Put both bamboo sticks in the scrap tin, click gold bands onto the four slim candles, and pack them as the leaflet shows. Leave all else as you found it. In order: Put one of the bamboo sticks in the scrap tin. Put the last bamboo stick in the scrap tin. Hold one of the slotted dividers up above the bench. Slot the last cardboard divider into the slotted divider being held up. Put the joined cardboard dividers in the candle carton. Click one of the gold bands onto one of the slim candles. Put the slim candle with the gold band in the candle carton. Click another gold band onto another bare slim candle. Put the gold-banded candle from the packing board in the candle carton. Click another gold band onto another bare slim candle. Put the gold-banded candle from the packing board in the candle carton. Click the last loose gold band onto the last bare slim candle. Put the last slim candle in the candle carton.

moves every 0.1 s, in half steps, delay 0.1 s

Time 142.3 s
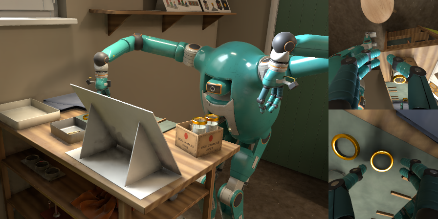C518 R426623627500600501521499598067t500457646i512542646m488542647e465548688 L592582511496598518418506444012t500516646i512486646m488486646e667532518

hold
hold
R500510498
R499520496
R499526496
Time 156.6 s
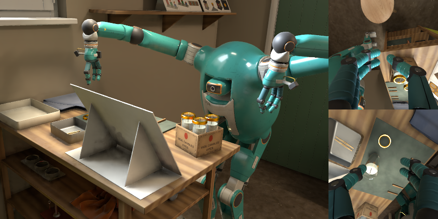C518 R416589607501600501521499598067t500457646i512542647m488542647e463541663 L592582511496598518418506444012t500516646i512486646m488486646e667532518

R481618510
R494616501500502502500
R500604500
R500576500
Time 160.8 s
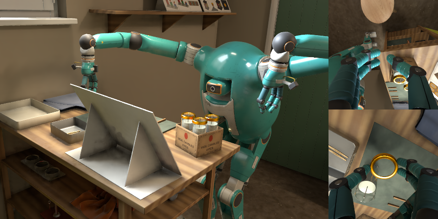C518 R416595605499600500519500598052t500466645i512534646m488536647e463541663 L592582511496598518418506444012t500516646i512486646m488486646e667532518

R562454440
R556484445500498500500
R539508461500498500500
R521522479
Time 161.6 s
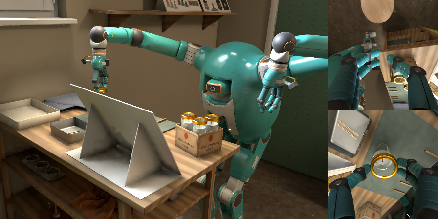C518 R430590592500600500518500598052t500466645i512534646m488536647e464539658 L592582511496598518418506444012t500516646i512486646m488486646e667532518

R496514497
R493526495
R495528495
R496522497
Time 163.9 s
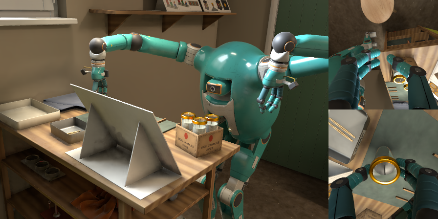C518 R429602591500600501517499598046t500470645i512532646m488534647e463544657 L592582511496598518418506444012t500516646i512486646m488486646e667532518

R500462500m500487497
R504448499
R528438489
R555432479e510462497
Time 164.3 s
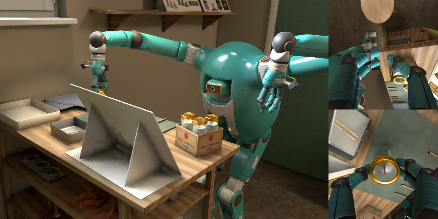C518 R431592590500600500518500598046t500470645i512532646m488534647e463540657 L592582511496598518418506444012t500516646i512486646m488486646e667532518

R585434469e511460495
R604444463e511466489
R612452460e513472481
R610448460e515468476
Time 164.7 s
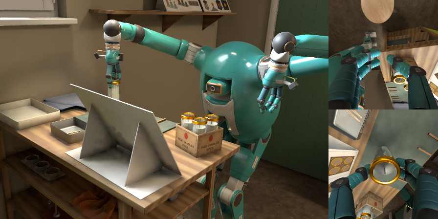C518 R452579582499600500518500598046t500470645i512532646m488534647e466532655 L592582511496598518418506444012t500516646i512486646m488486646e667532518

R612452462e516472470
R612446460e521466460
R610448460e526464455
R610452460498500498500e529466451
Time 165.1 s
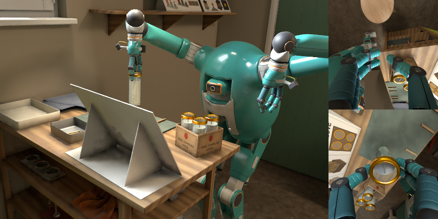C518 R476569574499600500518500598046t500470645i512532646m488534647e470525647 L592582511496598518418506444012t500516646i512486646m488486646e667532518

R612450460e533466448
R612450460e540466441
R610450460e548462438
R610450460
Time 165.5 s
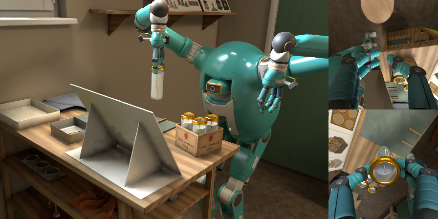C518 R500559565500600500518500598046t500470645i512532647m488534647e479518634 L592582511496598518418507444012t500516646i512486646m488486646e667532518

R612450460
R612454460
R612472460
R610498460
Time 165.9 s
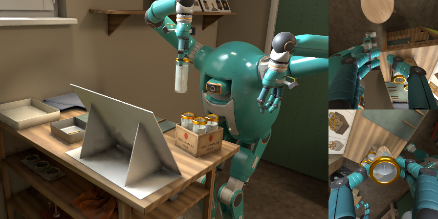C518 R525550556500600500518500598046t500470645i512532646m488534647e493511621 L592582511496598518418506444012t500516646i512486646m488486646e667532518

R591542468
R566582476
R534604488
R513602496e483534488
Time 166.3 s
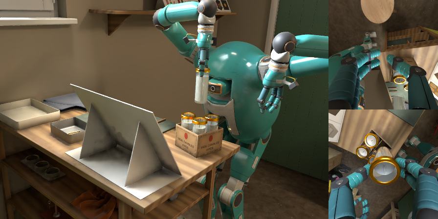C518 R540565550499600500518500598046t500470645i512531647m488534647e498516612 L592582511496598518418506444012t500516646i512486646m488486646e667532518

R502576498
R500546500
R500520500
Rt500514497i500487497
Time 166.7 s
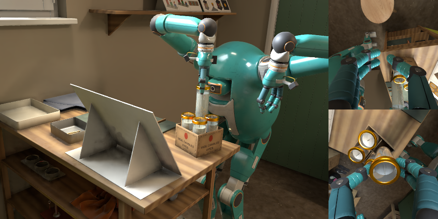C518 R540577550500600499518501598045t500470645i512531647m488534647e496520611 L592582511496598518418506444012t500516646i512486646m488486646e667532518

hold
hold
R498506500502498500500
R498516500506498503500
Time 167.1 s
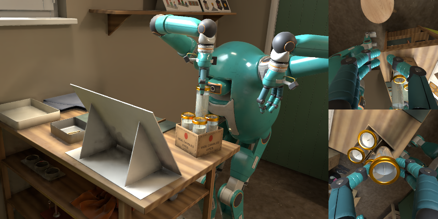C518 R540578550500600500517500599046t500469645i512531646m488533646e496520611 L592582511496598518418506444012t500516646i512486646m488486646e667532518

R498522500
R500524500
R500524500
R500528500
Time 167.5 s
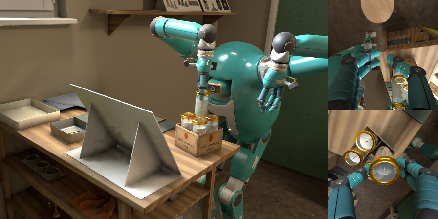C518 R540583550499600502517498599046t500469645i512531646m488533646e496523609 L592582511496598518418506444012t500516646i512486646m488486646e667532518

R500542500
R500558500
R500564500
R500562500
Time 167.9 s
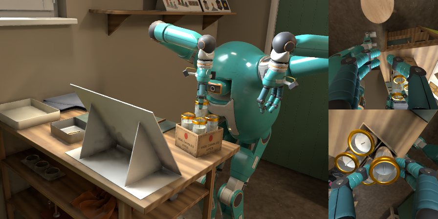C518 R540595550498600502517498599046t500469645i512531646m488533646e494529607 L592582511496598518418506444012t500516646i512486646m488486646e667532518

R500548500
R500530500
R500518500
R500512500
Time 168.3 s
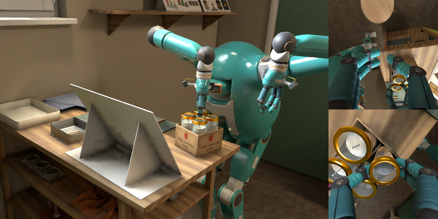C518 R540603550499600502517498599046t500469645i512531646m488533646e493533606 L592582511496598518418506444012t500516646i512486646m488486646e667532518

R500504500
hold
R500504500
hold
R500506500t500511498i500491498m500491499
R500504500t500504500i500497500m500497500
Rt500499500i500501500m500501500
R500502500t500498500i500502500m500502500
R500500500t500497500i500503500m500503500
Rt500496500i500504500m500504500
Rt500492500i500507500m500507500
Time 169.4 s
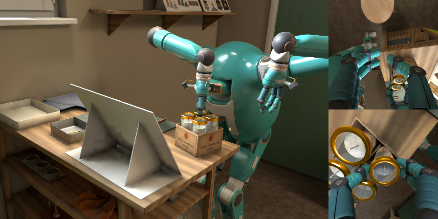C518 R540604550499600502517498599051t500466646i512534646m488536646e493533606 L592582511496598518418506444012t500516646i512486646m488486646e667532518

Rm500505500
Rm500502500
R500498500
R500484500
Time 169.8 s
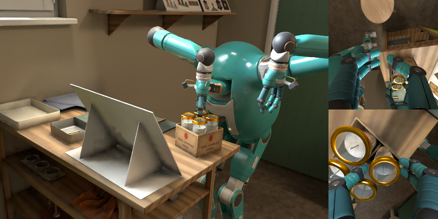C518 R540604550499600502517498599064t500459646i512540646m488541646e493533606 L592582511496598518418506444012t500516646i512486646m488486646e667532518

R500464500
R495432505
R486410514t500496500i500504500m500504500
R463414539t500492500i500508500m500507500
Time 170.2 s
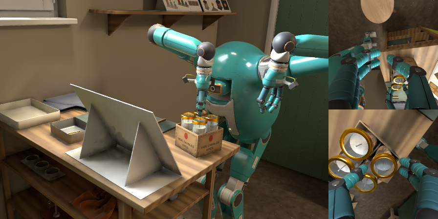C518 R539593551499600502517499599064t500459646i512540646m488541646e493526609 L592582511496598518418506444012t500516646i512486646m488486646e667532518

R439434565m500507500
R423460583e438476591
R418480588e437486599
R420490586
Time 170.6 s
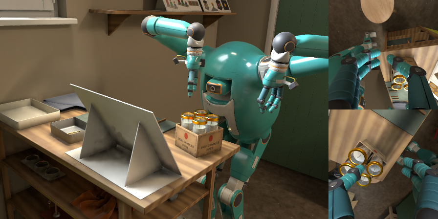C518 R525580565499600501517499599079t500451646i512547646m488547647e481521628 L592582511496598518418506444012t500516646i512486646m488486646e667532518

R427492577
R444496557
R465496536
R486498516
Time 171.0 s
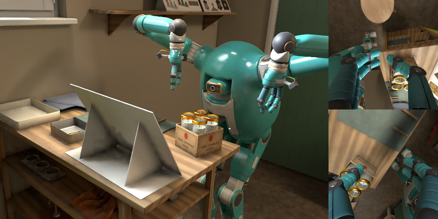C518 R511579580499600501517499599079t500451646i512548646m488548646e473522644 L592582511496598518418506444012t500516646i512486646m488486646e667532518

hold
R500500500
hold
hold
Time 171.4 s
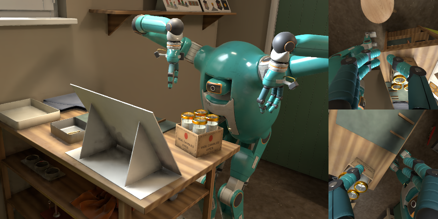C518 R510579582499600502517498599079t500451646i512548646m488548646e473522645 L592582511496598518418506444012t500516646i512486646m488486646e667532518

hold
hold
hold
hold
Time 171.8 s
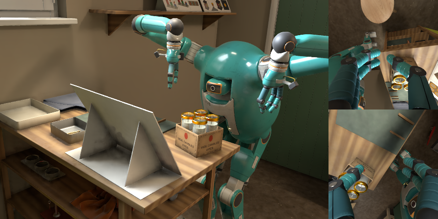C518 R510579582499600502517498599079t500451646i512548646m488548646e473522645 L592582511496598518418506444012t500516646i512486646m488486646e667532518

hold
hold
hold
hold
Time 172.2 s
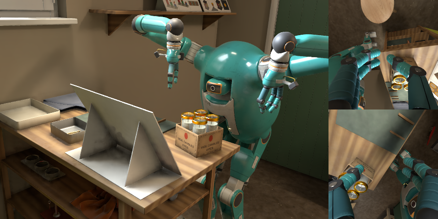C518 R510579582499600502517498599079t500451646i512548646m488548646e473522645 L592582511496598518418506444012t500516646i512486646m488486646e667532518

done
